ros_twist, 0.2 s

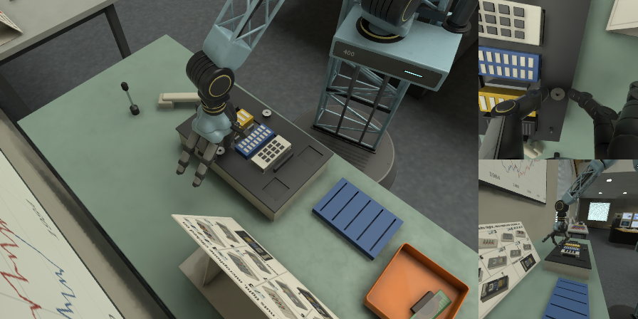R 670 -245 106, 0 0 -100, 99 -16 0, 35, tips 0 -30 176, 30 125 157, 0 28 178, -30 125 157. Base. Camera 1115 102 899, -46 -30 -84, -50 87 -3

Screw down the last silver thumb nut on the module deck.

twist: {linear: {x: 0.002, y: 0.001, z: -0.003}, angular: {x: -0.02, y: 0.01, z: 1.82}}
gripper: {position: 0.035}
thumb: {thumb_x: 0.000, thumb_y: 0.000, thumb_z: 0.000}
index: {index_x: 0.000, index_y: 0.000, index_z: 0.000}
middle: {middle_x: 0.000, middle_y: 0.000, middle_z: 0.000}
ring: {ring_x: 0.000, ring_y: 0.000, ring_z: 0.000}
cmd_vel: {linear: {x: 0.000, y: 0.000}, angular: {z: 0.00}}
